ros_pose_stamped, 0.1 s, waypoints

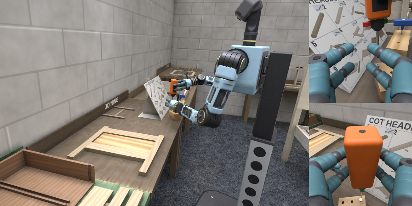R 547 -147 1032, 65 72 -24, 74 -67 1, 34, tips 18 -23 129, 19 27 131, -19 28 131, -19 -23 129. L 522 -67 932, 76 -64 -11, -65 -74 -16, 20, tips 19 18 131, 19 -18 131, -19 -18 131, -19 18 131. Base. Camera -151 1181 1376, 52 -80 -31, -83 -56 4
right_pose: {position: {x: 0.5471, y: -0.1473, z: 1.0321}, orientation: {x: -0.718, y: -0.321, z: -0.566, w: 0.248}}
right_gripper: {position: 0.0341}
right_thumb: {thumb_x: 0.0184, thumb_y: -0.0232, thumb_z: 0.1288}
right_index: {index_x: 0.0186, index_y: 0.0270, index_z: 0.1314}
right_middle: {middle_x: -0.0186, middle_y: 0.0275, middle_z: 0.1313}
right_ring: {ring_x: -0.0186, ring_y: -0.0229, ring_z: 0.1292}
left_pose: {position: {x: 0.5223, y: -0.0667, z: 0.9323}, orientation: {x: 0.675, y: -0.312, z: 0.645, w: 0.177}}
left_gripper: {position: 0.0197}
left_thumb: {thumb_x: 0.0190, thumb_y: 0.0181, thumb_z: 0.1307}
left_index: {index_x: 0.0186, index_y: -0.0178, index_z: 0.1310}
left_middle: {middle_x: -0.0186, middle_y: -0.0181, middle_z: 0.1310}
left_ring: {ring_x: -0.0186, ring_y: 0.0179, ring_z: 0.1309}
base: {forward: 0.0000, left: 0.0000, turn_left: 0.000}

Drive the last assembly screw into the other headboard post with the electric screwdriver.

right_pose: {position: {x: 0.5473, y: -0.1472, z: 1.0326}, orientation: {x: -0.717, y: -0.322, z: -0.567, w: 0.246}}
right_gripper: {position: 0.0201}
right_thumb: {thumb_x: 0.0184, thumb_y: 0.0150, thumb_z: 0.1062}
right_index: {index_x: 0.0186, index_y: -0.0286, index_z: 0.0860}
right_middle: {middle_x: -0.0186, middle_y: -0.0286, middle_z: 0.0867}
right_ring: {ring_x: -0.0186, ring_y: 0.0280, ring_z: 0.0868}
left_pose: {position: {x: 0.5018, y: -0.1101, z: 0.9013}, orientation: {x: 0.702, y: -0.212, z: 0.654, w: 0.186}}
left_gripper: {position: 0.0193}
left_thumb: {thumb_x: 0.0190, thumb_y: 0.0183, thumb_z: 0.1308}
left_index: {index_x: 0.0186, index_y: -0.0179, index_z: 0.1305}
left_middle: {middle_x: -0.0186, middle_y: -0.0182, middle_z: 0.1307}
left_ring: {ring_x: -0.0186, ring_y: 0.0182, ring_z: 0.1310}
base: {forward: -0.0001, left: -0.0001, turn_left: 0.000}
